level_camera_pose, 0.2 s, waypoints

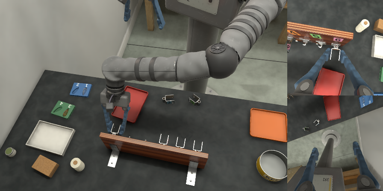R -57 601 696, 0 100 0, -92 0 40, 124. L -189 842 379, -13 87 -48, -97 0 25, 29. Camera 1762, -8 85 53, 100 10 0
R486650424500600500408500540124 L453711345487587452403500525029

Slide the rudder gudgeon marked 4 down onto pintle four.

L453701345488587452403500525000
